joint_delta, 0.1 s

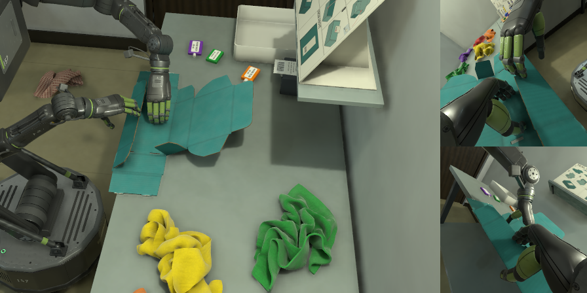R joints -6 -5 -20 128 12 -66 -18, 400 -4 841, 32 23 -92, 75 53 39, 71, tips 15 3 125, 21 91 126, 5 88 125, -13 93 121, -28 94 107. L joints 64 31 -75 81 95 -60 -48, 494 58 817, 0 -1 -100, -5 100 -1, 64, tips 16 -7 124, 21 -86 125, 4 -85 125, -12 -86 122, -27 -88 109. Torso joints 394. Base. Camera 746 -1184 2028, -2 68 -74, 100 7 4

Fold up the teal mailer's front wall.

R495517492505502515514502t500500500i500500500m499503501r500498500l500500500 L488499496492499507489498t499498500i500499500m500500501r500500500l500500500 T499 B500500500
